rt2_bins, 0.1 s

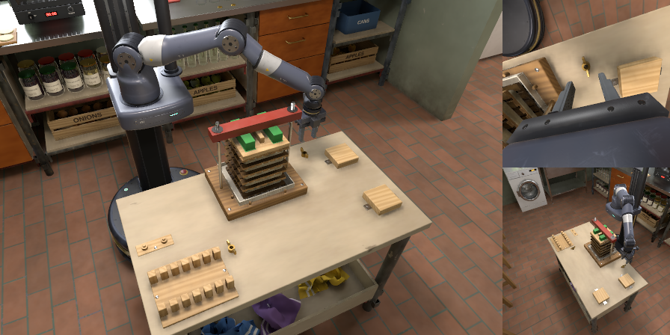R 393 557 107, -1 0 -100, -1 100 0, 48. Base. Camera 1335 -140 1055, -64 31 -70, 42 91 1

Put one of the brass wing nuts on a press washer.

0 128 128 116 128 128 128 145 128 128 128
